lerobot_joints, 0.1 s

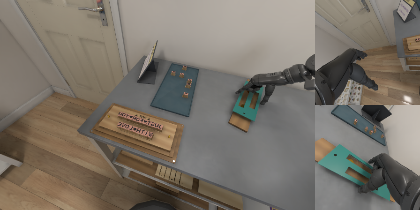R joints 124 83 -109 75 122 -69 -55, 501 -529 29, 0 0 -100, 75 66 0, 64, tips 15 -7 124, 15 101 125, 7 43 74, -10 40 66, -21 39 60. L joints 25 113 33 118 111 -84 38, 385 332 277, 0 0 -100, -100 0 0, 96, tips 15 12 123, 21 -106 124, 4 -106 125, -13 -107 122, -28 -104 102. Torso joints 136. Base. Head -12 35. Camera 197 -19 406, 64 -17 -75, -20 -98 5
{"right_j1.pos": 124.5, "right_j2.pos": 82.7, "right_j3.pos": -109.5, "right_j4.pos": 74.8, "right_j5.pos": 121.8, "right_j6.pos": -68.8, "right_j7.pos": -55.0, "right_grip.pos": 67, "right_thumb_x.pos": 14.7, "right_thumb_y.pos": -6.8, "right_thumb_z.pos": 124.1, "right_index_x.pos": 14.6, "right_index_y.pos": 100.7, "right_index_z.pos": 125.3, "right_middle_x.pos": 6.5, "right_middle_y.pos": 43.3, "right_middle_z.pos": 73.9, "right_ring_x.pos": -9.8, "right_ring_y.pos": 39.9, "right_ring_z.pos": 65.9, "right_little_x.pos": -21.1, "right_little_y.pos": 38.7, "right_little_z.pos": 59.9, "left_j1.pos": 24.8, "left_j2.pos": 113.3, "left_j3.pos": 32.5, "left_j4.pos": 117.6, "left_j5.pos": 110.7, "left_j6.pos": -84.4, "left_j7.pos": 38.2, "left_grip.pos": 100, "left_thumb_x.pos": 15.0, "left_thumb_y.pos": 12.0, "left_thumb_z.pos": 123.1, "left_index_x.pos": 21.1, "left_index_y.pos": -105.7, "left_index_z.pos": 124.2, "left_middle_x.pos": 4.0, "left_middle_y.pos": -106.2, "left_middle_z.pos": 125.3, "left_ring_x.pos": -12.6, "left_ring_y.pos": -106.9, "left_ring_z.pos": 121.5, "left_little_x.pos": -28.1, "left_little_y.pos": -104.4, "left_little_z.pos": 102.2, "t1.pos": 136.4, "forward.pos": 0.0, "left.pos": 0.0, "turn_left.pos": 0.0, "pan.pos": -11.7, "tilt.pos": 35.1}

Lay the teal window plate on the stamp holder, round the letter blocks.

{"right_j1.pos": 124.2, "right_j2.pos": 82.8, "right_j3.pos": -109.5, "right_j4.pos": 75.0, "right_j5.pos": 121.8, "right_j6.pos": -68.4, "right_j7.pos": -55.1, "right_grip.pos": 66, "right_thumb_x.pos": 14.7, "right_thumb_y.pos": -6.8, "right_thumb_z.pos": 124.1, "right_index_x.pos": 14.7, "right_index_y.pos": 100.7, "right_index_z.pos": 125.5, "right_middle_x.pos": 6.1, "right_middle_y.pos": 43.3, "right_middle_z.pos": 73.8, "right_ring_x.pos": -9.9, "right_ring_y.pos": 40.2, "right_ring_z.pos": 65.4, "right_little_x.pos": -20.8, "right_little_y.pos": 38.6, "right_little_z.pos": 60.0, "left_j1.pos": 24.8, "left_j2.pos": 113.3, "left_j3.pos": 32.5, "left_j4.pos": 117.6, "left_j5.pos": 110.7, "left_j6.pos": -84.4, "left_j7.pos": 38.2, "left_grip.pos": 100, "left_thumb_x.pos": 15.0, "left_thumb_y.pos": 12.0, "left_thumb_z.pos": 123.1, "left_index_x.pos": 21.1, "left_index_y.pos": -105.7, "left_index_z.pos": 124.2, "left_middle_x.pos": 4.0, "left_middle_y.pos": -106.2, "left_middle_z.pos": 125.3, "left_ring_x.pos": -12.6, "left_ring_y.pos": -106.9, "left_ring_z.pos": 121.5, "left_little_x.pos": -28.2, "left_little_y.pos": -104.4, "left_little_z.pos": 102.2, "t1.pos": 136.4, "forward.pos": -0.2, "left.pos": -0.1, "turn_left.pos": 0.0, "pan.pos": -11.6, "tilt.pos": 35.0}
